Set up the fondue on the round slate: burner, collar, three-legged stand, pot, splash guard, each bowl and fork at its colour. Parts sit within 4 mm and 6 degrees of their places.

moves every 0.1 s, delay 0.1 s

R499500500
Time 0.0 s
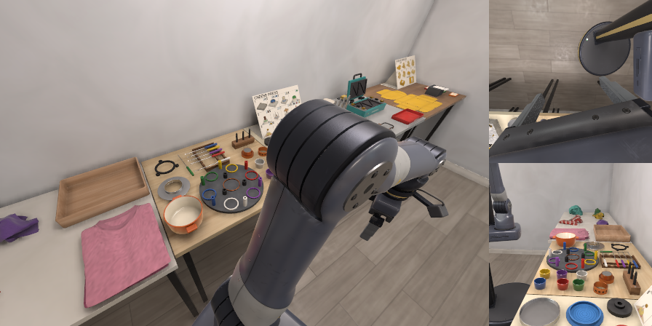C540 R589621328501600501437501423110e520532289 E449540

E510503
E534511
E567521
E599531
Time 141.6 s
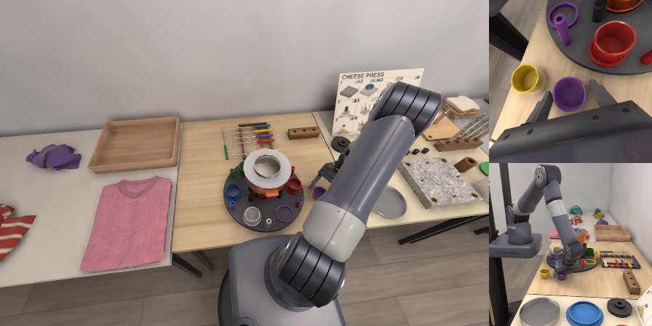C554 R577686342454582467441500580073e579565328 E493554

hold
hold
hold
hold
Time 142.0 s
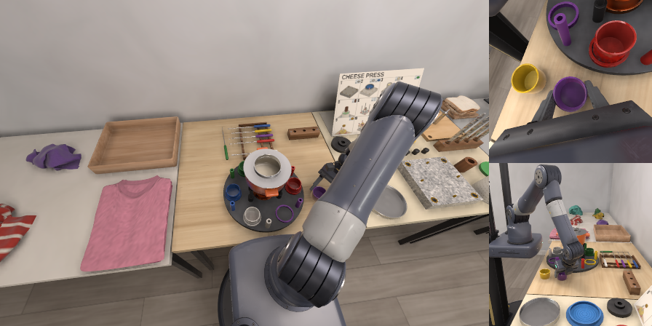C554 R577686342454582466441500580057e579565328 E493554

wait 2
R495489497500503500500
R489476493500507500500
R482464488500509500500
R475457483500511500500
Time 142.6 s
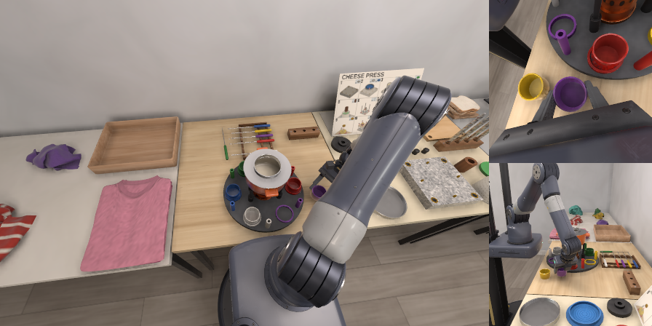C554 R573677339452582471448500585057e575557322 E493554

R469456481500513501500
R465461479500515501500
R461474477499516501500
R456485475500516501500
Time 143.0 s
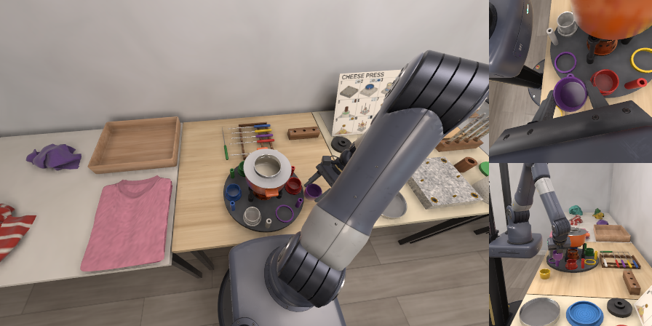C554 R557662330446582482468499595057e565540308 E493554

R457501476500515500500
R461515480500515500500
R470528487500514500500
R480535493500513500500
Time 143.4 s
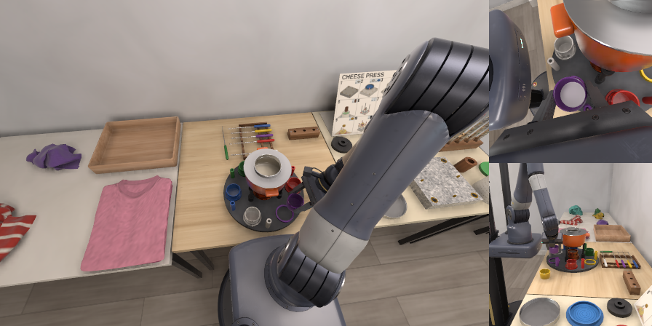C554 R541667323443582495489499599057e562538307 E493554

R489533498500511500500
R495525501500508500500
R499513501500505500500
R500504500
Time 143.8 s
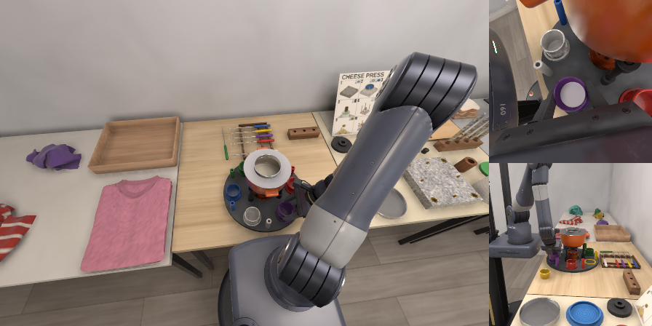C554 R538678322443582502502499600057e568547316 E493554

hold
hold
hold
R500501500
R501502500
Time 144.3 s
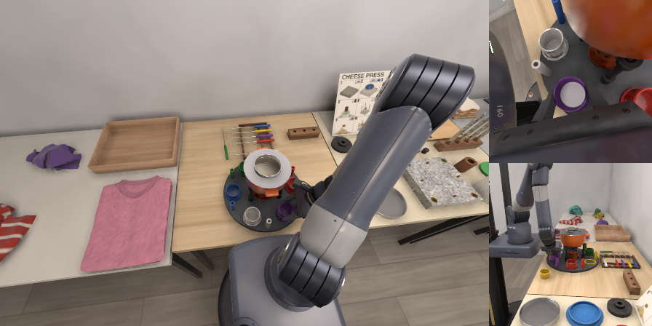C554 R538679322443582502503499600057e568547316 E493554

R501503500
R500505500
R500506500
R500505499
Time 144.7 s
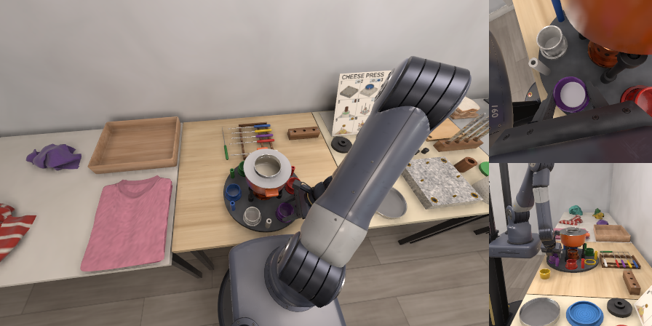C554 R538681322443582502502499600057e569549318 E493554

R500504499
hold
hold
R500500500500500500511
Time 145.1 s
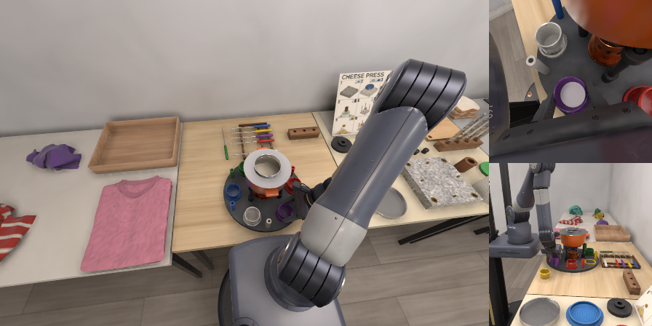C554 R538682322443582502502499600057e570550319 E493554

hold
hold
hold
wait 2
R504488499501497500500
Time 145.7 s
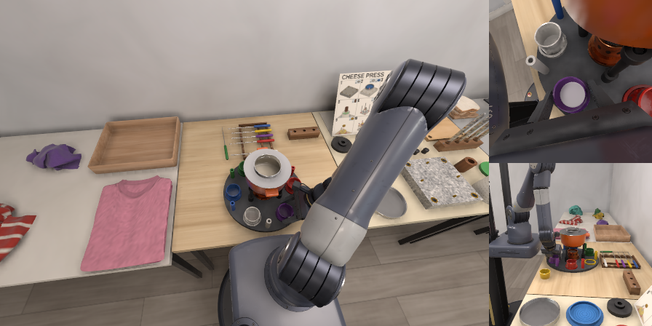C554 R538682322443582502502499600068e570550319 E493554

R511476499502494499500
R521470499502492499500
R531469498502489499500
R540474498502487498500
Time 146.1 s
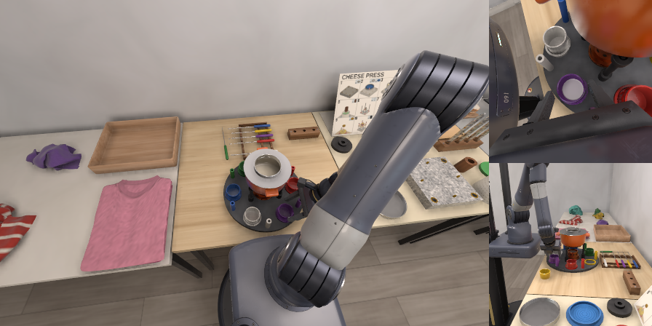C554 R545672322444583499493497600068e567540307 E493554

R545485498501486497505
R547498499500484497500
R546509500499484497500
R543518500499485497500
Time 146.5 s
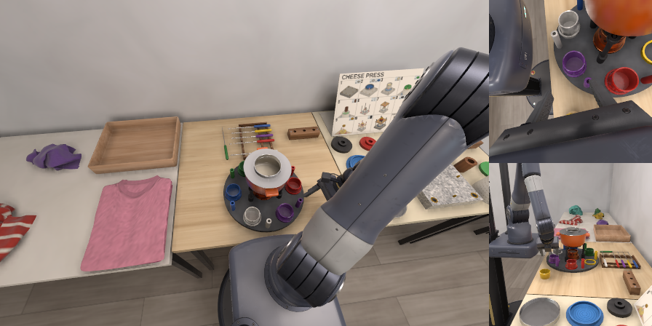C554 R567668321450585486468497595073e572541305 E493554

R538521499499487497500
R530520499499489497500
R521516500500491498500
R511509500500495499500
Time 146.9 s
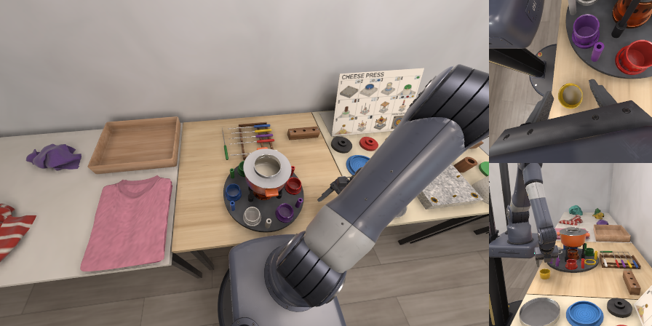C554 R579675321455587478454499589073e580549310 E493554

R503503500500499499500
hold
hold
R497508498
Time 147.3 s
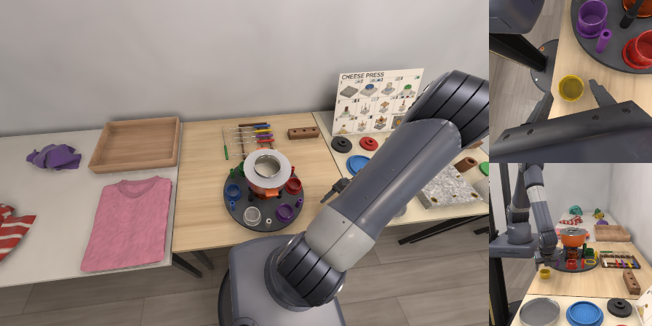C554 R581677321457587477452499587073e580550310 E493554

R495517497
R494520497
R495517497
R497512498
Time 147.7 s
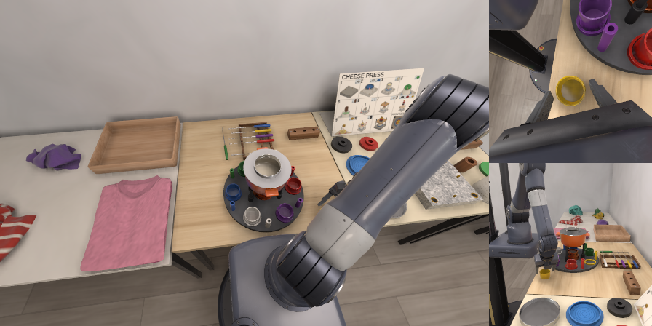C554 R579684320456587476452499588073e583555313 E493554

R498507499
hold
hold
R500499500500500500472
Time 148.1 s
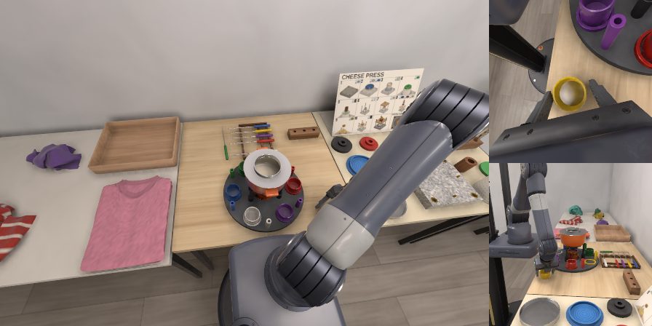C554 R579686319456587477452499588073e584556314 E493554

hold
hold
R500500499
hold
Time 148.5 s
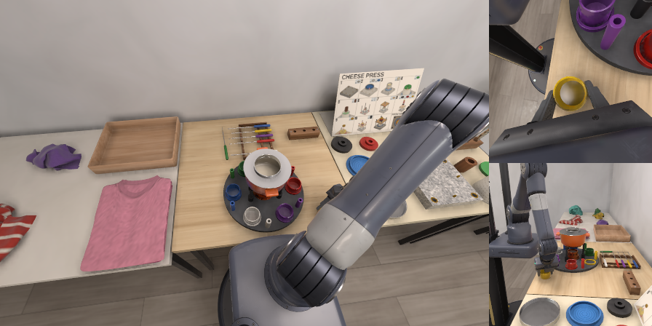C554 R579686320456587476452499588057e584556314 E493554

hold
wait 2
R495492506
R489484514
R484477522
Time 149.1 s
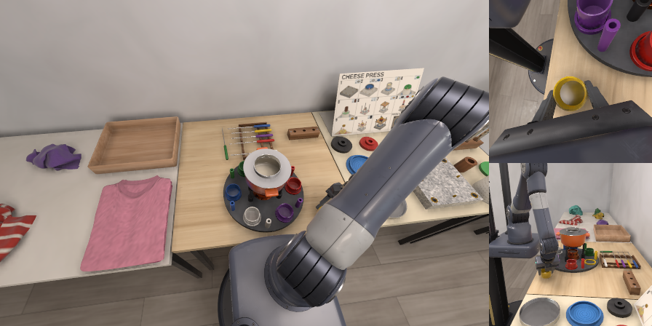C554 R576682324457587476452500587057e581554315 E493554

R480474528
R475472535
R473472537
R472473539
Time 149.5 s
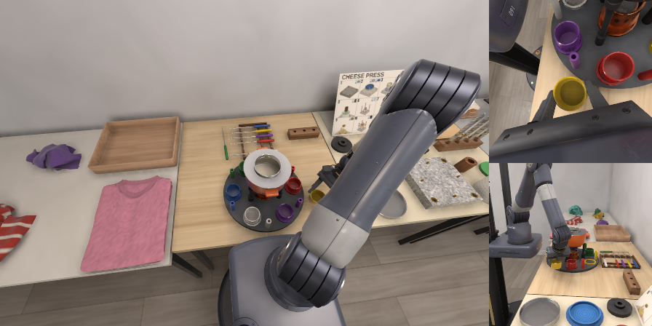C554 R567671337457587476451500587057e568547316 E493554

R470475540
R469478541
R468482542
R468489540
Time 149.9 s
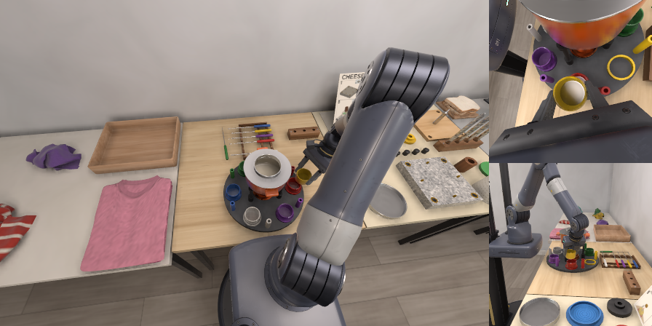C554 R551661357457587476451500587057e558546320 E493554

R467496539
R469508534
R471518529
R474528524
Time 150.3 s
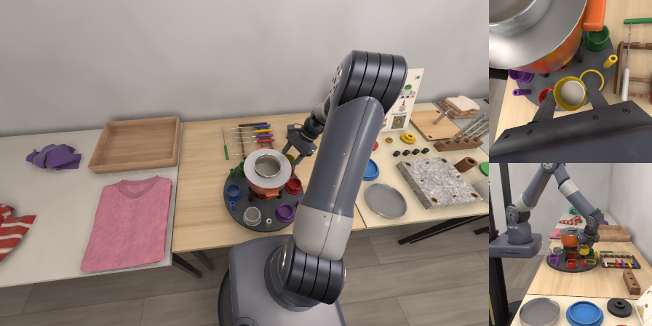C554 R538666371456587476451500587057e551552329 E493554

R479533518
R485530511
R490523506
R495512503
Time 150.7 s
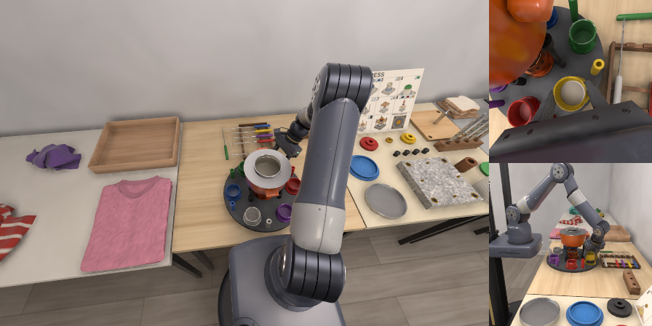C554 R532677376456587476451499587057e548561338 E493554

R499503500
hold
hold
R501499499
hold
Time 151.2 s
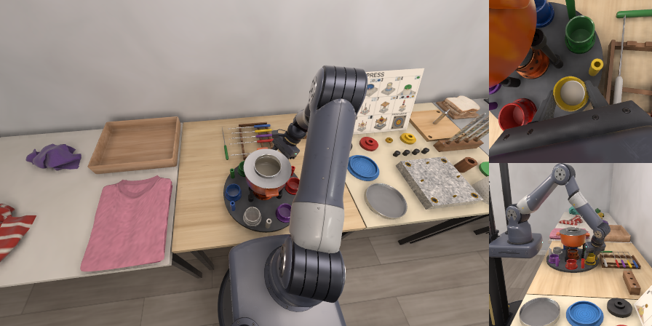C554 R532678376456587477452499587057e548562338 E493554

R501499499
R501499498
hold
R501499499
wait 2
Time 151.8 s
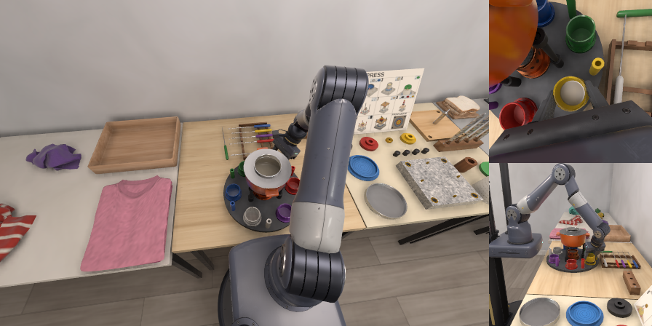C554 R532678376456587477452499587057e548562338 E493554

R500500499
R500501499
R500502499
R500504500
R500505500
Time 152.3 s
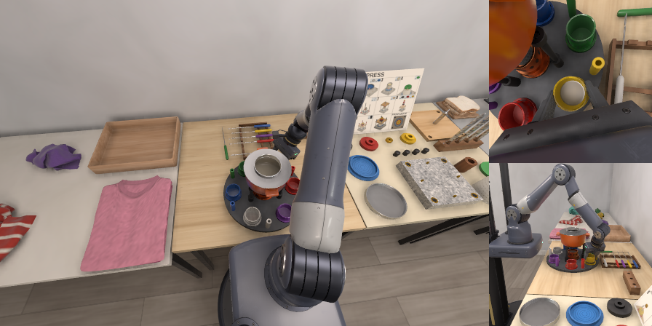C554 R532679376456587477452499587057e548563339 E493554

R500505499
R500504499
R500503499
hold
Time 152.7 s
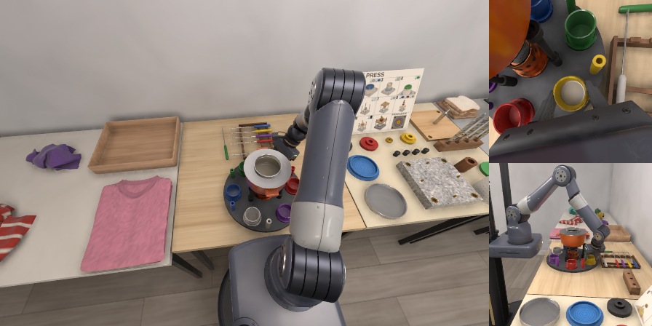C554 R532681376456587477452499587057e548564340 E493554

hold
R501499499500500500511
hold
hold
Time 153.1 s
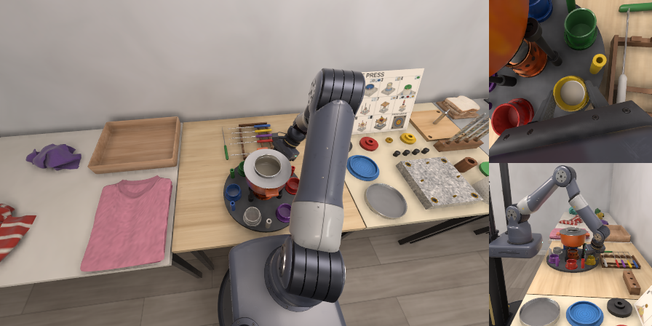C554 R532681376456587476452499587068e548564340 E493554

hold
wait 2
R502489499500501500500
R504480501499502501500
R504478510499504502500
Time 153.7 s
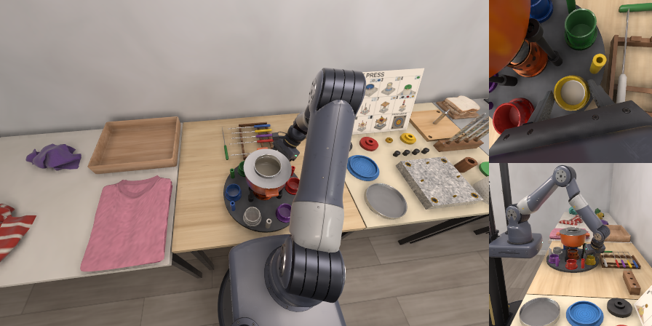C554 R533678376456587477452499588068e549562338 E493554

R503481521499507503500
R501487531499508503500
R499494540499509504460
R497500546499510505460
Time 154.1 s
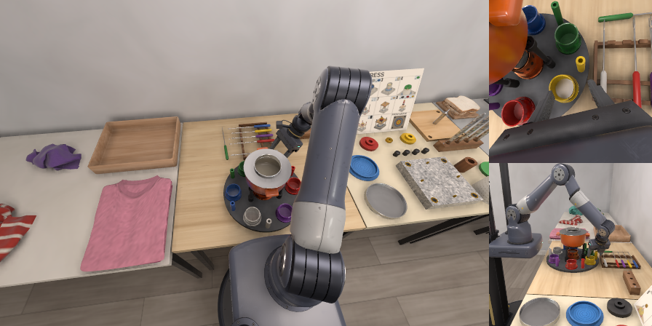C554 R534671390449584481463499593063e550566341 E493554

R496505549499511505462
R495508551499511504500
R494510550499510504500
R494511546499509504500
